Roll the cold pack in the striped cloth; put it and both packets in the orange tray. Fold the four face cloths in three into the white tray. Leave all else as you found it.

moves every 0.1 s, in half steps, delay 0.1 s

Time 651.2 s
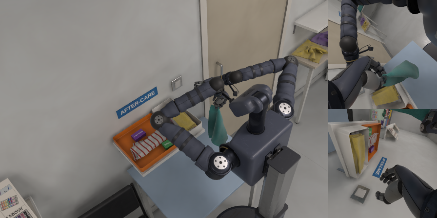C545 R518801582439542567426500433035t515522624i521572625m504572625r487573622l473574610e642777584 L536790528462592503429473435002t515458621i521442624m504440625r487444622l472442609e465759484

L492442499506500504500
R500500498 L488440499508500506500
L486438499508498506500
L484438499508498506500
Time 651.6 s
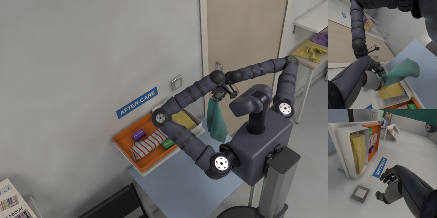C545 R518801582439542567426500433035t515522624i521572625m504572625r487573622l473574610e642777584 L534777528459591507430473434002t515458622i521442624m504440625r487444622l472442609e467752481

L482438501508498504500
L480440501508498506500
L478444501508498506500
L478446501510500507500
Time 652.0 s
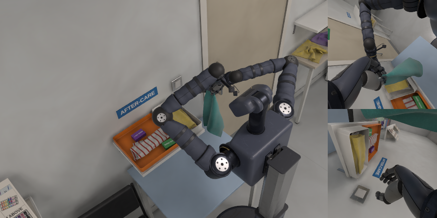C545 R518801582439542567426500433035t515522624i521572625m504572625r487573622l473574610e642777584 L530763528455588511432474431002t515458622i521442624m504440625r487444622l472442609e469746478

L478450503509500509500
L478456503509498509500
L478462505509498509500e503482480
L478470505511500511500
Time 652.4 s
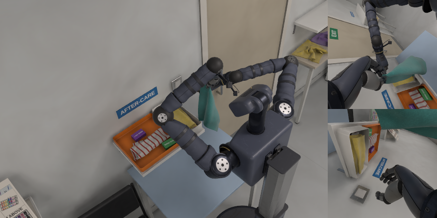C545 R518801582439542567426500433035t515522624i521572625m504572625r487573622l473574610e642777584 L525752528450585517434475429002t515458622i521442624m504440625r487444622l472442609e470742474

R502500498 L478476505511500511500
R500500498500502502500 L478486507511500511500
L475492510511500511500
R500500500502502500500 L473496514511500513500
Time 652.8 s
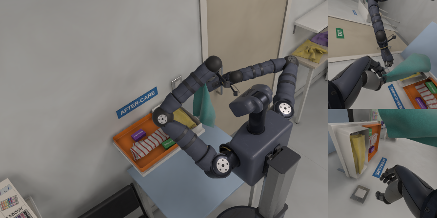C545 R518801582439542568425500433035t515522624i521572625m504572625r487573622l473574610e642777584 L520747530443579523436476427002t515458622i521442624m504440625r487444622l472442609e470740471

L471498518511500513500
R500500498 L467500522511502511500
R500500498502502502500 L462500526513502513500
R500500496 L460498530513500513500
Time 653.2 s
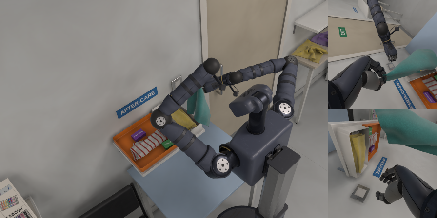C545 R519801582440541569425500434035t515522624i521572625m504572625r487573622l473574610e642778584 L513746534437571530438476425002t515458622i521442624m504440625r487444622l472442609e467742469

R500500494500502502500 L456498531511500513500
R501498490502502502500 L456500535511502513500
R501498488502504500500 L454500537513502515500
R501498488502504500500 L451500539513500515500e485514491
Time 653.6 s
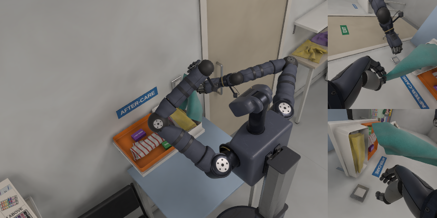C545 R519800580440539570424500435035t515522624i521572625m504572625r487573622l473574610e642779584 L503746541430562536440477423002t515458622i521442624m504440625r487444622l472442609e464745468

R499498486502502502500 L451500539513500515500
R499498482502502502500 L451500541513502513500
R499496482502504502500 L451500541513502513500
R499498484502504502500 L453502541511502515500
